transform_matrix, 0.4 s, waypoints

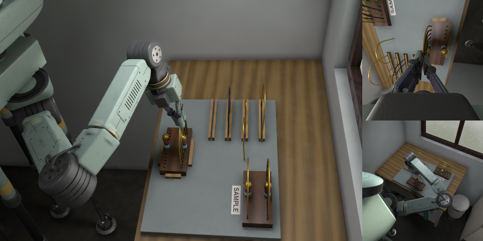R 576 170 173, 23 8 -97, -92 -31 -25, 2. Base. Camera 1046 -574 1126, -36 57 -74, 90 43 -10
matrix: 0.322 -0.917 0.235 0.576 -0.947 -0.313 0.078 0.170 0.002 -0.247 -0.969 0.173; gripper: 0.002
base: 0.000 0.000 0.000

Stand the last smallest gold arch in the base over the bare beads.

matrix: 0.323 -0.918 0.229 0.575 -0.946 -0.314 0.076 0.170 0.002 -0.241 -0.971 0.173; gripper: 0.014
